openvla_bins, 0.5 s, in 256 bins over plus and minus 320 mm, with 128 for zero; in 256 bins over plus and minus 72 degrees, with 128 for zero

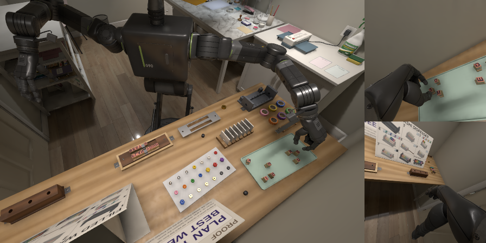R -547 -132 657, 0 59 81, -16 80 -58, 96, tips 15 -12 123, 21 106 124, 4 106 125, -13 107 122, -28 104 102. L 494 98 679, 2 62 79, -62 -61 49, 9, tips 15 -29 124, 15 -65 126, 6 -43 74, -10 -40 66, -21 -39 59. Base. Camera 694, 0 -59 -81

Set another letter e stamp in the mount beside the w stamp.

128 128 128 128 128 128 255 128 128 128 128 128 128 128 128 128 128 128 128 128 128 128 134 135 138 129 128 128 25 128 128 128 128 128 128 128 128 128 128 128 128 128 128 128 128 128 128
